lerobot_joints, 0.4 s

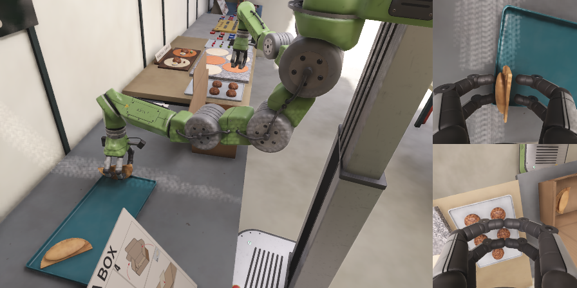R joints 50 9 81 17 67 -149 -76, 403 -545 194, 0 14 -99, 2 99 14, 0, tips 19 -7 130, 18 6 131, -18 6 130, -18 -7 130. L joints -4 18 42 34 34 -117 -34, 598 182 36, -2 9 -100, -24 97 9, 31, tips 19 23 131, 18 -23 130, -18 -24 130, -18 24 130. Torso joints 712. Base. Camera 95 776 697, 23 -78 -58, -94 -32 7
{"right_j1.pos": 49.9, "right_j2.pos": 9.3, "right_j3.pos": 80.8, "right_j4.pos": 17.2, "right_j5.pos": 66.5, "right_j6.pos": -149.0, "right_j7.pos": -75.7, "right_grip.pos": 0, "right_thumb_x.pos": 18.6, "right_thumb_y.pos": -7.4, "right_thumb_z.pos": 129.9, "right_index_x.pos": 18.4, "right_index_y.pos": 5.6, "right_index_z.pos": 130.5, "right_middle_x.pos": -18.4, "right_middle_y.pos": 6.0, "right_middle_z.pos": 129.9, "right_ring_x.pos": -18.4, "right_ring_y.pos": -6.9, "right_ring_z.pos": 129.7, "left_j1.pos": -4.0, "left_j2.pos": 17.6, "left_j3.pos": 42.0, "left_j4.pos": 34.1, "left_j5.pos": 34.1, "left_j6.pos": -116.6, "left_j7.pos": -33.5, "left_grip.pos": 24, "left_thumb_x.pos": 18.7, "left_thumb_y.pos": 23.4, "left_thumb_z.pos": 130.6, "left_index_x.pos": 18.4, "left_index_y.pos": -23.4, "left_index_z.pos": 130.2, "left_middle_x.pos": -18.4, "left_middle_y.pos": -23.7, "left_middle_z.pos": 130.4, "left_ring_x.pos": -18.4, "left_ring_y.pos": 23.8, "left_ring_z.pos": 130.2, "t1.pos": 711.9, "forward.pos": 0.0, "left.pos": 0.0, "turn_left.pos": 0.0}

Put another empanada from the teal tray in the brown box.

{"right_j1.pos": 49.9, "right_j2.pos": 9.3, "right_j3.pos": 80.7, "right_j4.pos": 17.3, "right_j5.pos": 66.5, "right_j6.pos": -149.0, "right_j7.pos": -75.8, "right_grip.pos": 0, "right_thumb_x.pos": 18.6, "right_thumb_y.pos": -5.9, "right_thumb_z.pos": 129.4, "right_index_x.pos": 18.4, "right_index_y.pos": 3.3, "right_index_z.pos": 129.0, "right_middle_x.pos": -18.4, "right_middle_y.pos": 3.4, "right_middle_z.pos": 128.7, "right_ring_x.pos": -18.4, "right_ring_y.pos": -4.9, "right_ring_z.pos": 128.7, "left_j1.pos": -2.3, "left_j2.pos": 16.9, "left_j3.pos": 41.7, "left_j4.pos": 34.7, "left_j5.pos": 37.8, "left_j6.pos": -114.0, "left_j7.pos": -36.2, "left_grip.pos": 17, "left_thumb_x.pos": 18.7, "left_thumb_y.pos": 18.9, "left_thumb_z.pos": 128.7, "left_index_x.pos": 18.4, "left_index_y.pos": -18.4, "left_index_z.pos": 128.4, "left_middle_x.pos": -18.4, "left_middle_y.pos": -17.9, "left_middle_z.pos": 128.6, "left_ring_x.pos": -18.4, "left_ring_y.pos": 19.2, "left_ring_z.pos": 129.1, "t1.pos": 711.9, "forward.pos": 0.0, "left.pos": 0.0, "turn_left.pos": 0.0}
